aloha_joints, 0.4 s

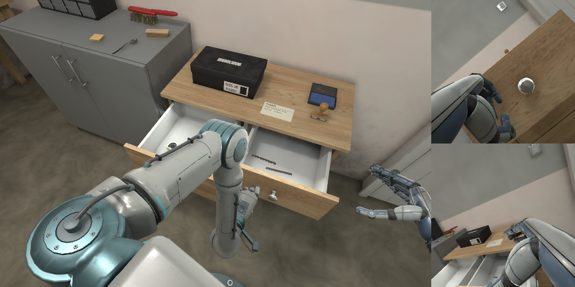R joints 132 69 20 120 68 -27 -86, 499 -114 350, 1 91 -40, 97 9 21, 93, tips 15 -10 122, 21 103 119, 4 105 123, -13 105 119, -28 101 98. L joints 80 -1 14 101 -36 125 -55, 463 126 50, 65 8 -76, -75 -10 -65, 7, tips 17 -29 104, 18 -67 105, 7 -36 87, -9 -32 78, -18 -32 70. Torso joints 698. Camera 110 43 816, 49 35 -80, 59 -81 0
[1.393, -0.015, 0.247, 1.755, -0.621, 2.182, -0.960, 0.08, 0.017, -0.029, 0.104, 0.018, -0.067, 0.105, 0.007, -0.036, 0.087, -0.009, -0.032, 0.078, -0.018, -0.032, 0.070, 2.306, 1.211, 0.342, 2.095, 1.189, -0.473, -1.499, 1.00, 0.015, -0.010, 0.122, 0.021, 0.103, 0.119, 0.004, 0.105, 0.123, -0.013, 0.105, 0.119, -0.028, 0.101, 0.098, 0.698]

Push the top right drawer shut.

[1.391, 0.078, 0.284, 1.593, -0.579, 1.935, -0.886, 0.08, 0.017, -0.028, 0.104, 0.017, -0.066, 0.105, 0.007, -0.036, 0.087, -0.009, -0.031, 0.078, -0.017, -0.032, 0.070, 2.295, 1.203, 0.351, 2.088, 1.196, -0.476, -1.499, 1.00, 0.015, -0.010, 0.122, 0.021, 0.103, 0.119, 0.004, 0.105, 0.123, -0.013, 0.105, 0.119, -0.028, 0.101, 0.098, 0.698]
